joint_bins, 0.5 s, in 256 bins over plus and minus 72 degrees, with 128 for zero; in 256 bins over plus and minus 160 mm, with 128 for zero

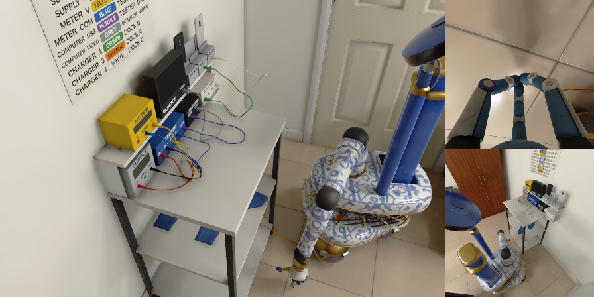R joints -65 94 -7 76 33 11 151, 278 371 53, 1 0 -100, -47 -88 -1, 3, tips 0 -8 145, 10 3 146, -10 4 146. Torso joints 116. Base. Camera 467 1266 1749, 11 -73 -67, -99 -11 -4

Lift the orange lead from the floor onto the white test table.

130 117 130 141 128 125 125 0 128 128 128 128 128 128 128 128 128 128 128 128 128
